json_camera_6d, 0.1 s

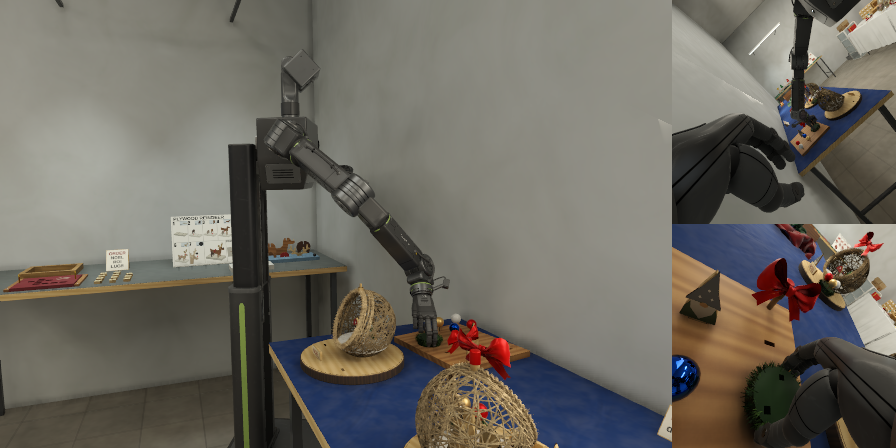R 254 311 1281, 2 99 10, -3 10 -99, 56, tips 13 4 104, 20 73 105, 5 73 105, -9 33 54, -18 33 49. L 70 -89 1969, 11 94 -32, -22 33 92, 22, tips 12 -22 104, 20 -56 106, 5 -57 105, -8 -34 56, -18 -33 50. Base. Camera 473, -2 -99 -10
{"right": {"position": [0.254, 0.311, 1.281], "rotation": [0.999, -0.016, -0.035, -0.033, 0.099, -0.995], "gripper": 0.056, "thumb": [0.013, 0.004, 0.104], "index": [0.020, 0.073, 0.105], "middle": [0.005, 0.073, 0.105], "ring": [-0.009, 0.033, 0.054], "little": [-0.018, 0.033, 0.049]}, "left": {"position": [0.070, -0.089, 1.969], "rotation": [-0.969, 0.035, -0.245, -0.219, 0.334, 0.917], "gripper": 0.022, "thumb": [0.012, -0.022, 0.104], "index": [0.020, -0.056, 0.106], "middle": [0.005, -0.057, 0.105], "ring": [-0.008, -0.034, 0.056], "little": [-0.018, -0.033, 0.050]}, "base": [0.000, 0.000, 0.000]}

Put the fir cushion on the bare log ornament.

{"right": {"position": [0.255, 0.310, 1.280], "rotation": [0.999, -0.016, -0.035, -0.033, 0.099, -0.995], "gripper": 0.041, "thumb": [0.013, 0.021, 0.103], "index": [0.019, 0.064, 0.105], "middle": [0.005, 0.065, 0.104], "ring": [-0.009, 0.033, 0.052], "little": [-0.017, 0.033, 0.047]}, "left": {"position": [0.070, -0.089, 1.969], "rotation": [-0.969, 0.035, -0.245, -0.220, 0.333, 0.917], "gripper": 0.022, "thumb": [0.012, -0.022, 0.104], "index": [0.020, -0.057, 0.106], "middle": [0.005, -0.057, 0.105], "ring": [-0.008, -0.034, 0.055], "little": [-0.018, -0.033, 0.050]}, "base": [0.000, 0.000, 0.000]}
